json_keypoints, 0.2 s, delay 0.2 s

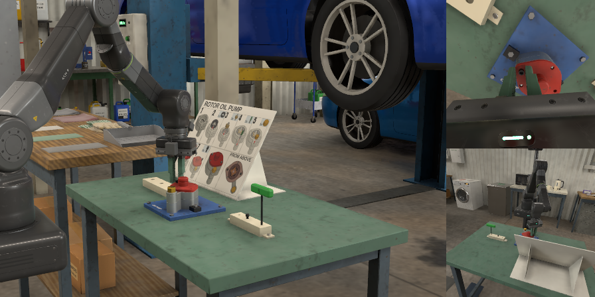R 596 208 884, 0 0 -100, 65 -76 0, 16. Base. Camera -172 -1338 1298, 51 84 -19, 86 -52 -1
{"arm": {"points": [596.2, 208.6, 1003.9, 584.3, 221.8, 883.9, 607.4, 194.7, 883.9]}, "base": [0.0, 0.0, 0.000]}

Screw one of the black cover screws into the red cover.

{"arm": {"points": [596.6, 207.8, 1003.9, 580.6, 216.2, 884.0, 612.3, 199.9, 883.9]}}
